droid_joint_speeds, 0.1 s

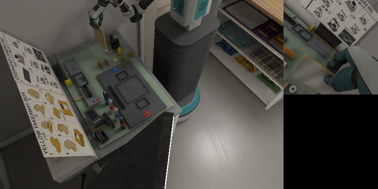R joints 26 26 129 26 -107 16, 476 -299 1022, 9 -1 -100, 100 1 9, 3, tips 15 38 125, 23 56 125, 7 56 125, -10 42 56, -22 42 51. Torso joints 328. Base. Camera 895 738 1948, -31 -42 -85, -80 60 -1

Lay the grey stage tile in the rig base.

[0.04, 0.02, 0.01, 0.03, -0.04, 0.02, 1.00, 0.000, 0.000, 0.000, 0.000, 0.000, 0.000, 0.000, 0.000, 0.000, 0.000, 0.000, 0.000, 0.000, 0.000, 0.000, 0.000, 0.000, 0.000, 0.00]
